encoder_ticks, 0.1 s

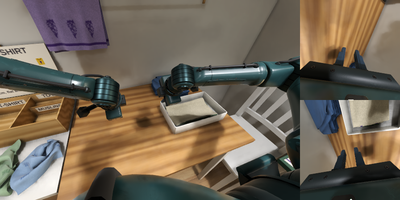R joints 93 57 -98 127 55 -75 -14, 477 -209 948, 57 -1 -82, -82 0 -57, 26. L joints 115 12 -118 112 68 -66 17, 474 7 950, 57 -1 -82, 82 0 57, 27. Torso joints 363. Base. Head -18 42. Camera 109 -26 1297, 71 -23 -67, -31 -95 0
3111,2700,936,3488,2674,1199,1883,26,3355,2182,705,3317,2820,1294,2239,27,363,0,0,2048,1842,2527

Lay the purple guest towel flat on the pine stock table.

3111,2700,936,3489,2674,1199,1883,26,3355,2181,705,3317,2820,1294,2239,27,363,0,9,2048,1843,2527
